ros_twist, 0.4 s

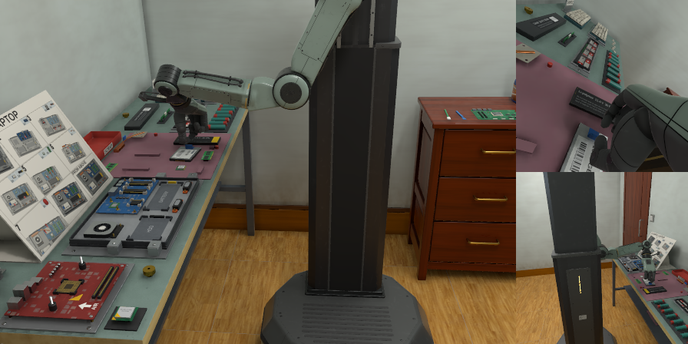R -55 -502 34, 0 0 -100, -97 25 0, 7, tips 22 38 129, 24 75 131, 8 52 89, -13 49 80. Base. Camera 1442 -106 618, -90 -11 -41, -11 99 -4

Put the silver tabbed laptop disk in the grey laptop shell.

twist: {linear: {x: -0.003, y: -0.008, z: -0.048}, angular: {x: 0.00, y: 0.01, z: 0.00}}
gripper: {position: 0.006}
thumb: {thumb_x: 0.000, thumb_y: 0.000, thumb_z: 0.000}
index: {index_x: 0.000, index_y: 0.000, index_z: 0.000}
middle: {middle_x: 0.000, middle_y: 0.000, middle_z: 0.000}
ring: {ring_x: 0.000, ring_y: 0.000, ring_z: 0.000}
cmd_vel: {linear: {x: 0.000, y: 0.000}, angular: {z: 0.000}}
